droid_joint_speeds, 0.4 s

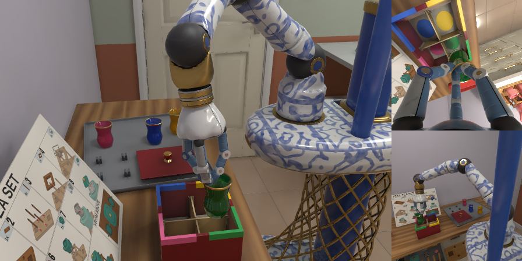R joints -14 45 50 78 -23 68 -70, 411 412 189, -14 15 -98, -66 72 21, 0, tips 0 -14 146, 5 0 145, -5 1 146. Torso joints 584. Base. Camera 513 977 584, -12 -88 -46, -99 13 0

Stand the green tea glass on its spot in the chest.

[-0.01, 0.10, -0.07, 0.15, -0.07, -0.23, 0.02, 0.83, 0.000, 0.000, 0.000, 0.000, 0.000, 0.000, 0.000, 0.000, 0.000, 0.000, 0.000, 0.000, 0.000]
